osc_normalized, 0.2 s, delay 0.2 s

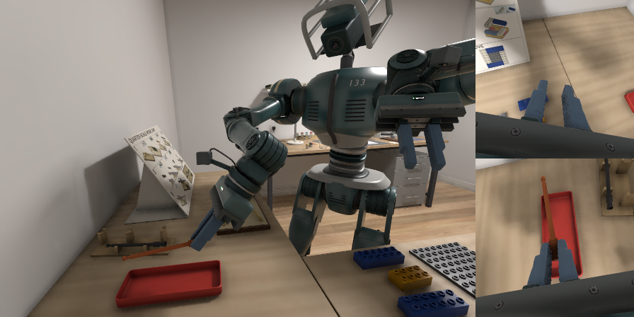R 653 -56 99, 52 -39 -76, -59 -81 1, 11. L 441 242 250, 67 24 -70, 34 -94 0, 22. Base. Camera 869 247 345, -72 -65 -24, -66 75 -4

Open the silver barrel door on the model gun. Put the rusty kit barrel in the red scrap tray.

[0.001, -0.002, -0.036, 0.000, 0.000, 0.000, 0.99, 0.000, 0.000, 0.000, 0.000, 0.000, 0.000, 0.59, 0.000, 0.000, 0.000]
